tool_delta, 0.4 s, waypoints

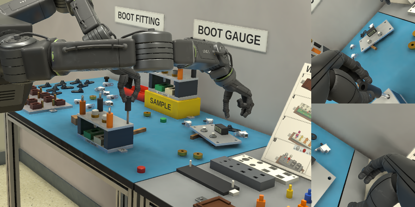R 252 428 1465, 0 100 0, 92 0 39, 42, tips 13 12 104, 20 66 106, 5 67 106, -8 34 55, -18 33 50. L -64 395 1476, 0 100 3, -82 2 -58, 11, tips 12 -25 104, 20 -47 105, 5 -50 105, -9 -36 47, -18 -35 42. Base. Camera 549, 1 27 96, 100 -4 0

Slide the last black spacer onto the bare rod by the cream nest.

R500500500500500500501t500500500i500500500m501500500l500500499 L501500533499501500489t500488497i499503499m500508497r501501501l501501501 B500500500
